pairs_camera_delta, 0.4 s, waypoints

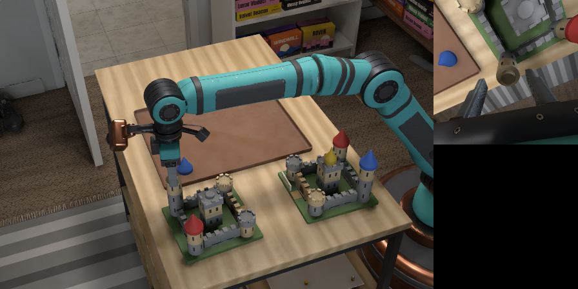R -111 70 1458, 3 75 66, 9 66 -75, 62. Camera 1165, -4 -75 -66

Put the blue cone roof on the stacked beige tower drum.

position x=+9 y=-58 z=+66 rotation rx=+0.0 ry=+0.1 rz=+0.0 grip=-1
